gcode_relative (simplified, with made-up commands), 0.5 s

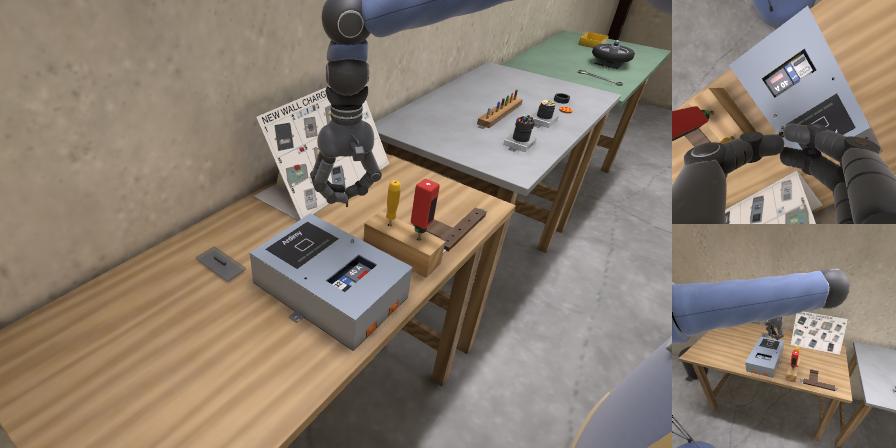R 716 -460 227, -1 -1 -100, 61 79 -1, 0, tips 0 -11 159, 15 9 160, -15 6 160. Base. Camera 202 212 790, 50 -63 -60, -77 -64 2

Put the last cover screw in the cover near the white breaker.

G91 G1 X1.9 Y100.5 Z-67.8 A0.0 B-0.2 C5.3 S0.0
